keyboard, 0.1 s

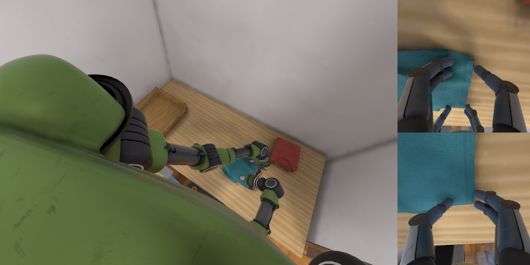R 309 931 103, 2 100 3, 83 0 -56, 38, tips 0 -28 145, 12 27 146, -12 27 146. L 390 930 218, 0 100 -1, 83 0 -56, 38, tips 0 28 145, 12 -27 147, -12 -27 146. Base. Camera 960, 0 89 45, 100 0 0

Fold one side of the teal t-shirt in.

R> f2 i1 L> f1 s1
